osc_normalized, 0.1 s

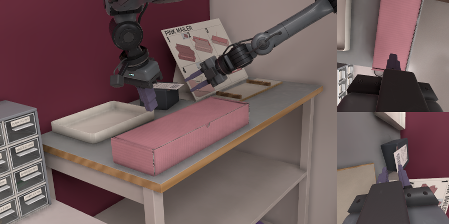R 714 -314 88, 85 15 -50, 50 7 86, 30. L 579 131 153, -1 -36 -93, -99 13 -4, 0. Base. Camera -26 971 464, 52 -80 -31, -84 -53 -5

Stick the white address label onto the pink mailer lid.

[-0.002, -0.003, -0.006, 0.000, 0.000, 0.000, 0.36, 0.000, 0.000, 0.000, 0.008, -0.003, -0.002, 0.99, 0.000, 0.000, 0.000]
